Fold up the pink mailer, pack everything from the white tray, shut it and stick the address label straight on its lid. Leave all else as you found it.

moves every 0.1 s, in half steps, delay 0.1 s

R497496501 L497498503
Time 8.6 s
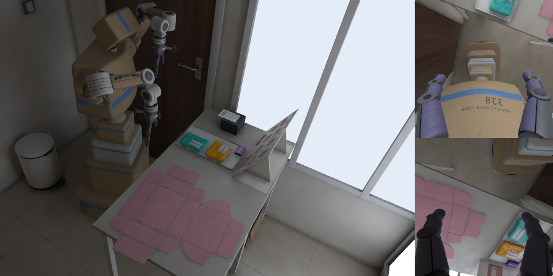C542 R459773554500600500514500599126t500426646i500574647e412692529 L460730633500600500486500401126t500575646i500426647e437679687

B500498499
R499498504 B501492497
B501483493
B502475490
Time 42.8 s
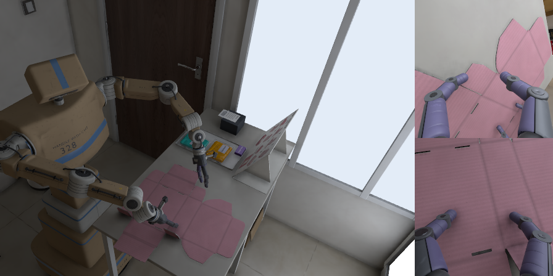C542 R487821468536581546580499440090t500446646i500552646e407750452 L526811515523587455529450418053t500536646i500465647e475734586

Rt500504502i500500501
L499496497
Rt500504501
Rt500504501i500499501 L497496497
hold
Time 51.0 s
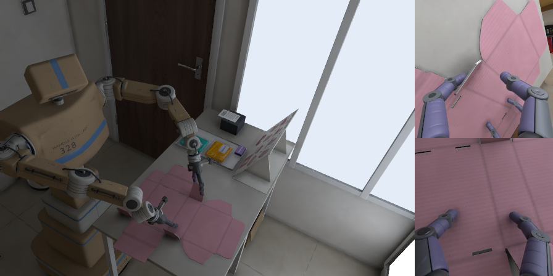C542 R486821467536581546579499439089t500446647i500552647e407750452 L520808499522586455528450418056t500536646i500463647e473733574

Rt500510501 L473484447
Ri500495501 L474498445i500503500
L477510450i500504499
Rt500509501i500496501 L480518458
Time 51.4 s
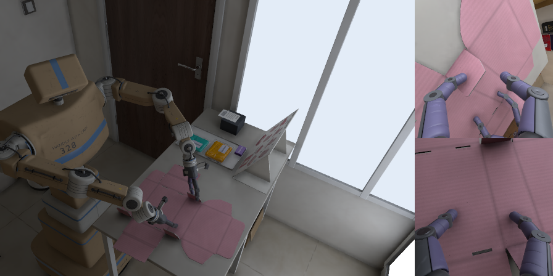C542 R486821467536581546579499439089t500446647i500552647e407750452 L515807488522587455528450418055t500536646i500464647e470733564

L487518475
L494510487
Rt500508501 L504494512
Ri500497501 L516482539
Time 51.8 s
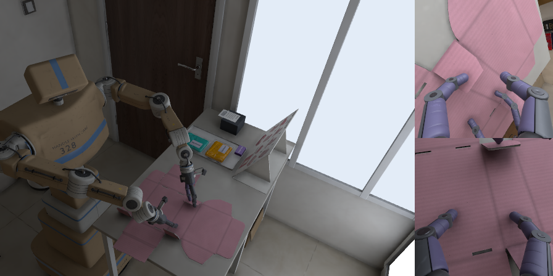C542 R486821467536581546579499439089t500446646i500552647e407750452 L513809485522587455528450418052t500536646i500466646e469735562

R496518505 L523476563
R496500505e499494491 L519478576i500499500
R487490508496500501500t500507501e492486472 L508484585
R472482514496494499500t500505500i500497500e488486447 L491490590i500498500e513484593
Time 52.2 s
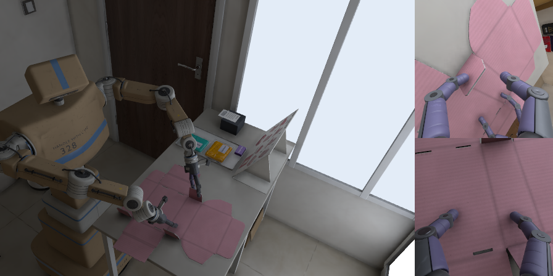C542 R486821468535582545579500439083t500451647i500551648e407748449 L518805500522586455529450418053t500536646i500466646e474731577

R449478521499488497500t500501500i500501499e474504420 L470498589
R430482527501482498500t500495499i500503499e461518413 L449504578
R419490528500480500500t500493499 L429510567
R420496530500480500500 L420510557
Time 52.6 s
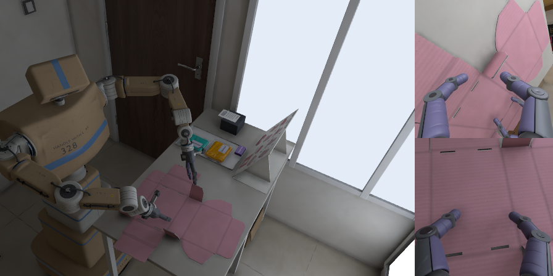C542 R474818473531582547586497448086t500449647i500552647e399750431 L508806517523586455528450418054t500536646i500465646e474730598

R427500528502480501500 L415512554
R439506524501482503500i500501500 L411514551
R459512516501488503500 L411514551
R478518508 L413512551e487506544
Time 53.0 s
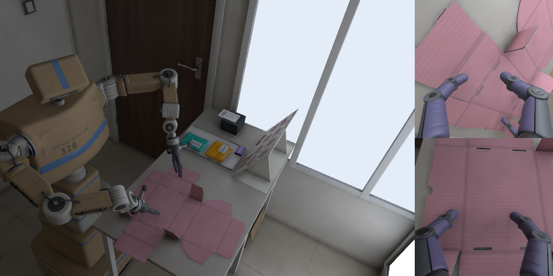C542 R462819478526582551591497458090t500446646i500553647e394754425 L490809528523586455528449418054t500536646i500465646e472732612

R489520503 L424512544e489502534
R494522500 L438510534
R496522499 L464504520
R496526499 L484502509
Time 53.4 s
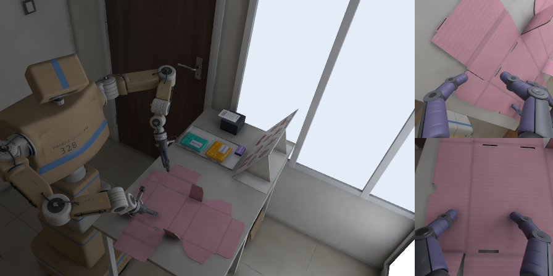C542 R461821479524582552591499459090t500446646i500553646e394755425 L478811536523586455528450418054t500536646i500465646e469732619

R494528500
R494528500
hold
hold
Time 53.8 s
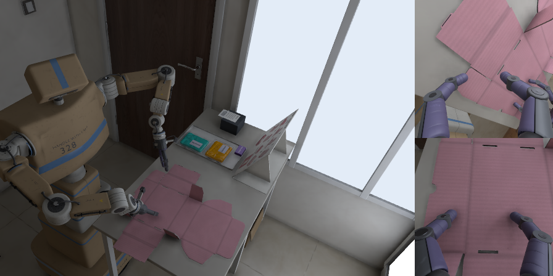C542 R462821479524581553591499459090t500446645i500553646e394756425 L477811536522587455529450418054t500536646i500465646e469732619

Rt500501501i500501501 L497516497
L497534497500502500500
Rt500501502 L497536497
Ri500502501 L497524497
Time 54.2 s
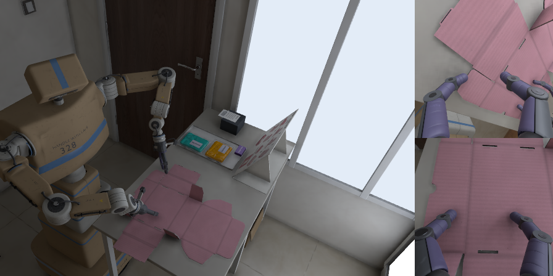C542 R462821479524581553591499459090t500445645i500552646e394756426 L477817536522587455528450418054t500536646i500465646e470736618

L493512489
L491502484
L489500482i500498501
Rt500501501 L488500479
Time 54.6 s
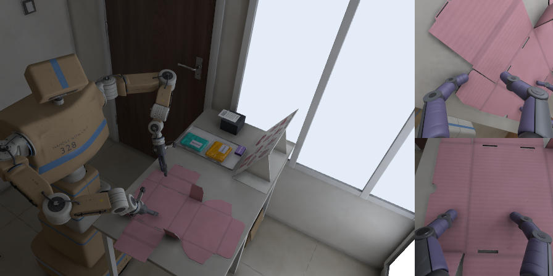C542 R462821479524581553591500459090t500446646i500553646e394755426 L477818534522587456528451417054t500536646i500465645e471737615

Ri500503501 Li500499502
Rt500502501
L487498487i500502502
L486490485i500503502
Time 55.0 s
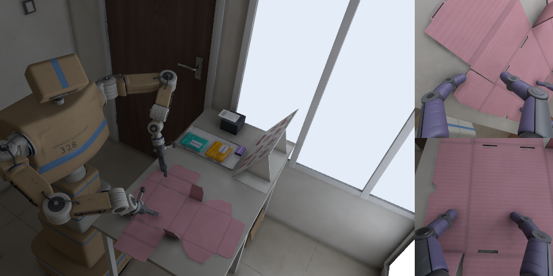C542 R462821478524581553591499459090t500446646i500552647e394755425 L477817533523587457527452417058t500536646i500461646e472736613

L485480482
Ri500504501 L485470482i500508501
L485462480i500513500
L485458476i500517499
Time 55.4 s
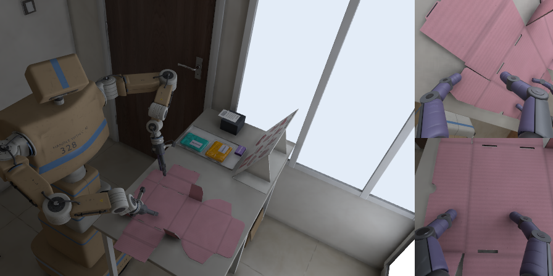C542 R461821478524582553592499460090t500445646i500552647e394755425 L475813531523587456526451417067t500536646i500452648e472733611

Rt500503500i500505500 L482458466i500521498
L480464466i500524498e504470468
L491476489i500528497e497482503
R497528503 L505496516i500530496e490512543
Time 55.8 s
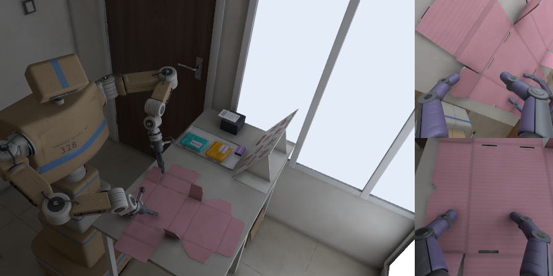C542 R461821478524582553592499460090t500446645i500553647e394756425 L474805529522588457526452416064t500536646i500455647e472726608

L519520538i500528496e485532564
L522536547i500508499
Rt500503502i500505500 L512524534i500491502
Li500486503
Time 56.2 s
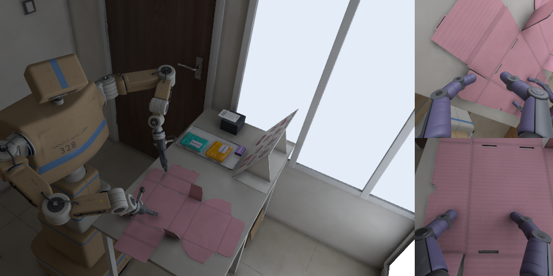C542 R461821478524582553592499460090t500446645i500553647e394755425 L477811536522587455528450418042t500536646i500477645e469732619

Li500488502
hold
L498502499i500497500
L492518497500498500500
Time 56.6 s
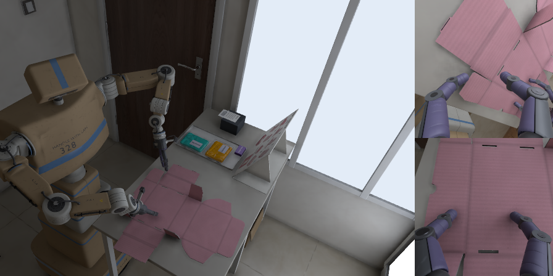C542 R461821478524581553592499460090t500446646i500553647e394755426 L477811537522587455528450418053t500536646i500466647e469733619

Ri500506500 L487534494500496500500
L489534494
L496526494
L495514490
